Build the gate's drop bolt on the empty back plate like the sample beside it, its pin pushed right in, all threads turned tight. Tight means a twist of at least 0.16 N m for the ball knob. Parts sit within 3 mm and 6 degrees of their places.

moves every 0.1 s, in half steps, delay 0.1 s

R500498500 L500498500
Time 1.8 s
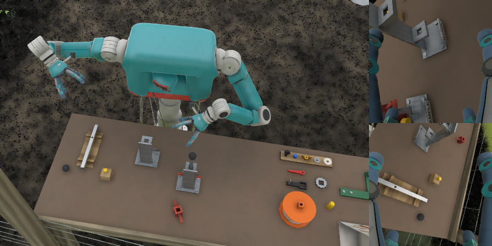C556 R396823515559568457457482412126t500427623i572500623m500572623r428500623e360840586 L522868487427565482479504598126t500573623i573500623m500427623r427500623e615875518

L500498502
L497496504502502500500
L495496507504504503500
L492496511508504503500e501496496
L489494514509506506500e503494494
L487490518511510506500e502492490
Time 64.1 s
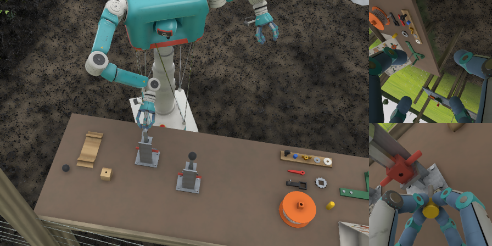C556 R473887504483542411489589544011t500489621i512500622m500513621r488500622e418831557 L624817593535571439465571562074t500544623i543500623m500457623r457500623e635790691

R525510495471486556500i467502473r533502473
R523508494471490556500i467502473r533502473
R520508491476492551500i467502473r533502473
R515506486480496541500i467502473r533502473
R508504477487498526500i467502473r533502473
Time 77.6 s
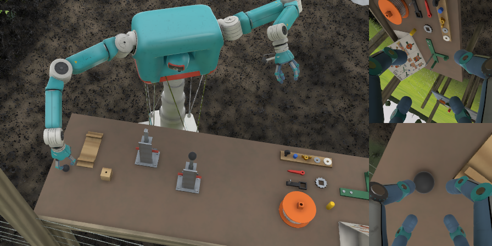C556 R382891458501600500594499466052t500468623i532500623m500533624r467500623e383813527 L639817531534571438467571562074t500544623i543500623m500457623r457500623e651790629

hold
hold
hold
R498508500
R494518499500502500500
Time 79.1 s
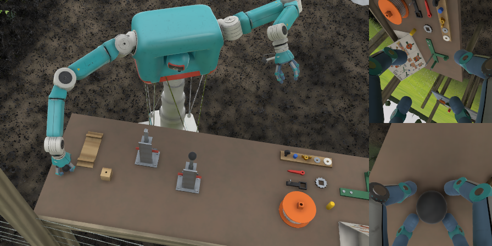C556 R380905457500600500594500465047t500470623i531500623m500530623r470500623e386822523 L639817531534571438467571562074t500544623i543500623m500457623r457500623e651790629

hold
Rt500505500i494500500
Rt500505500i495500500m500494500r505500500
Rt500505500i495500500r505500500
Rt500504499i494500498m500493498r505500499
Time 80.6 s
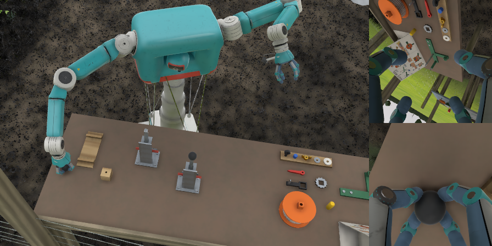C556 R380905457500600500594500465028t500479622i520500622m500520622r479500622e386822523 L639817531534571438467571562074t500544623i543500623m500457623r457500623e651790629

R504458501498496500500
R514448503494490501500
R528440505487478504500
R543440508480462507500
R560440507474450509500
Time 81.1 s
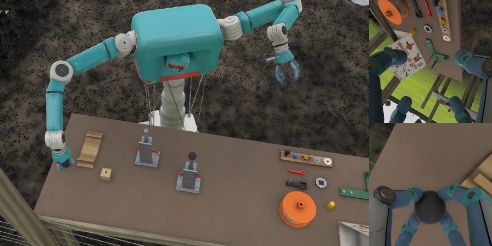C556 R383895458499600495596500473028t500479622i520500622m500520622r479500622e383813528 L639817531534571438467571562074t500544623i543500623m500457623r457500623e651790629

R568440506469444513500
R573438503470440517500
R575438502474440522500t500512494i483500492m500482491r518500492
R576436498476440522500
R576434496479440525500
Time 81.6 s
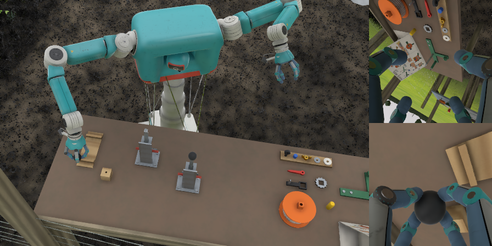C556 R401878458495595468596513524028t500479622i520500622m500520622r479500622e378803538 L639817531534571438467571562074t500544623i543500623m500457623r457500623e651790629

R576432496483440527500
R578432496486440530500t500513494m500481491r518500491
R578432496492440531500i482500492
R580432496498440532500
R582432499504438533500e532484459
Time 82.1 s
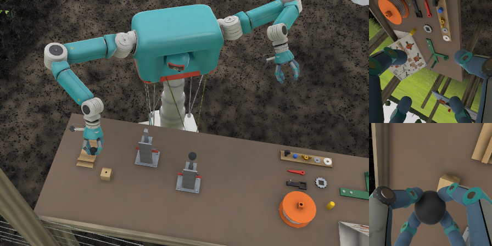C556 R422861456494588452563541567027t500479622i520500622m500520622r479500622e379800536 L639817531534571438467571562074t500544623i543500623m500457623r457500623e651790629

R583432501508438532500
R582434505513440529500
R579440511517440528500
R578442516522440524500
R579446523527440521500
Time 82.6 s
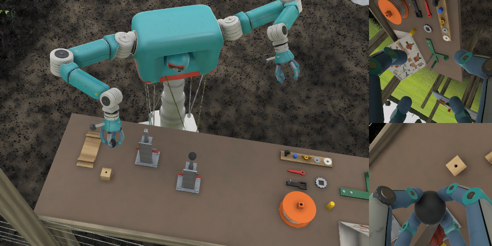C556 R444844456495590458504543590027t500479622i520500622m500520622r479500622e390796524 L639817531534571438467571562074t500544623i543500623m500457623r457500623e651791629

R580450527529438518500
R579454533530438514500t500512494i483499492
R578456541531440510500
R573466546531442508500e561482468
R567478545530448503500
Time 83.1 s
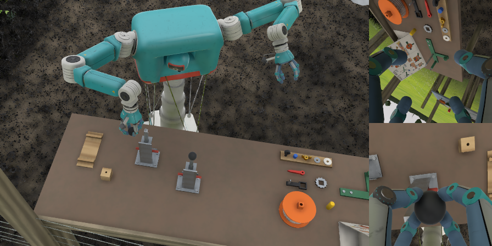C556 R466831464499598482448515584027t500479622i520500622m500520622r479500622e406791512 L639817531534571438467571562074t500544623i543500623m500457623r457500623e651791629

R552496538522460502500
R534514527514474501500
R516520513508488499500
R505518505
R500512502
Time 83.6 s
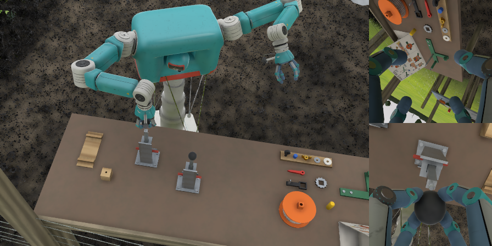C556 R478832473500600500424500564027t500479622i520500622m500520622r479500622e415791507 L639817531534571438467571562074t500544623i543500623m500457623r457500623e651790629

hold
hold
hold
R500498502
R498502500
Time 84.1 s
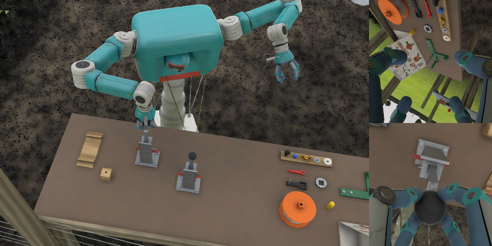C556 R478833473500600500424500565027t500479622i520500622m500520622r479500622e415792507 L639817531534571438467571562074t500544623i543500623m500457623r457500623e651790629

R498506500
R498506500
R498506500
R496508499
R498508500
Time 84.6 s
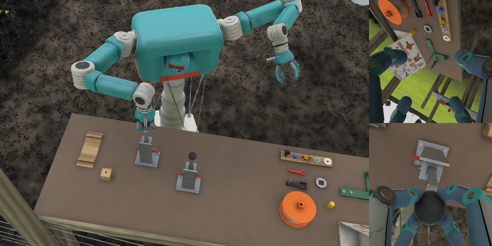C556 R478835473500600500424500565027t500479622i520500622m500520622r479500622e415793506 L639817531534571438467571562074t500544623i543500623m500457623r457500623e651790629

R498508500
R500508500
R500508502
R500508502
R500506502
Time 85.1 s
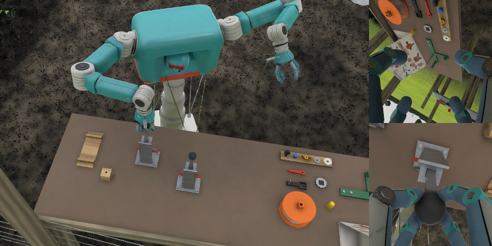C556 R478838472500600500424500565027t500479622i520500622m500520622r479500622e414795506 L639817531534571438467571562074t500544623i543500623m500457623r457500623e651790629

R500510502t500514494i481499491m499480490r519499491
R498498500t500514493i480499490m499479489r520499490
R498496500i480499490m499479490r520499490
Ri481499490m499479490r520499490
Ri481499490m499479490r520499490
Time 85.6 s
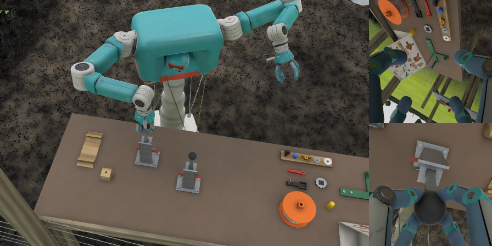C556 R477839472500600500424500565027t500480622i520500622m500520622r479500622e414795506 L639817531534571438467571562074t500544623i543500623m500457623r457500623e651790629

hold
hold
R500490502500498500500
R500484502
R500480502
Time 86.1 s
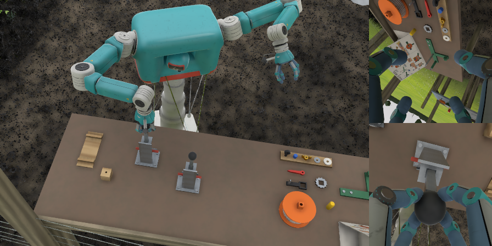C556 R477838472500600500423500564027t500480622i520500622m500520622r479500622e414795506 L639817531534571438467571562074t500544623i543500623m500457623r457500623e651790629

R500482502
R500488502
R500494502
hold
hold
